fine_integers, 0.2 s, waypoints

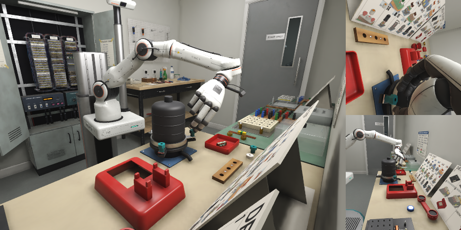R 640 157 113, -45 -35 -82, 62 -78 -1, 35, tips 21 38 176, 34 95 178, 9 95 178, -14 57 94, -30 56 85. Base. Camera 1123 -361 361, -74 61 -29, 63 77 1
64049,15717,11278,26688,9347,-8380,3506,2085,3849,17616,3395,9480,17785,892,9490,17770,-1449,5684,9432,-3037,5574,8462,0,0,0

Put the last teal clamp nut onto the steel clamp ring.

66516,17987,12488,26889,10108,-7396,3700,2101,3730,17614,3396,9587,17786,891,9570,17769,-1459,5680,9429,-2996,5587,8470,0,2,0
